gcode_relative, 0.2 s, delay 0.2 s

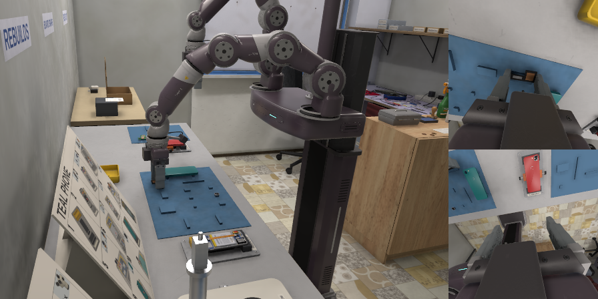R 345 -228 283, 0 0 -100, 0 -100 0, 94. L 528 44 19, 0 0 -100, 7 -100 0, 52. Base. Camera 690 1092 534, -32 -88 -35, -94 32 6

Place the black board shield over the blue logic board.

T2 G91 G1 X-0.7 Y7.0 Z11.7 A-0.2 B-0.3 C0.0 S47.6
